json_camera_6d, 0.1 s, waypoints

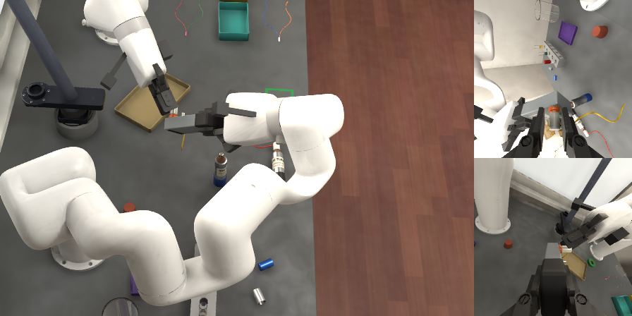R -52 -73 1498, -84 3 54, 7 -99 16, 27. L -151 -120 1546, 42 91 -2, -26 14 95, 24. Camera 2207, 6 -59 -81
{"right": {"position": [-0.052, -0.073, 1.498], "rotation": [-0.533, -0.167, -0.830, 0.067, -0.986, 0.156], "gripper": 0.027}, "left": {"position": [-0.151, -0.120, 1.546], "rotation": [-0.868, 0.398, -0.299, -0.263, 0.143, 0.954], "gripper": 0.024}}

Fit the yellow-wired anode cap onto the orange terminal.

{"right": {"position": [-0.052, -0.074, 1.497], "rotation": [-0.537, -0.169, -0.826, 0.072, -0.985, 0.154], "gripper": 0.000}, "left": {"position": [-0.151, -0.121, 1.546], "rotation": [-0.866, 0.402, -0.298, -0.260, 0.146, 0.954], "gripper": 0.030}}
